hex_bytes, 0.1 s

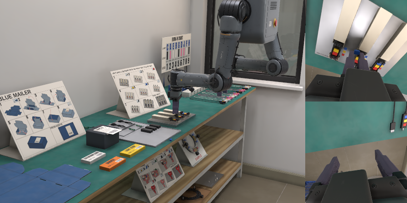R 447 565 2450, 0 100 0, 49 0 87, 94. L 139 615 2189, 0 100 1, 27 -1 96, 13. Base. Camera 1476, 0 25 97, 100 -1 0

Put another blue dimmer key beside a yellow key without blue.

8008008008008008000007AE82D8288008068E6E73800800800
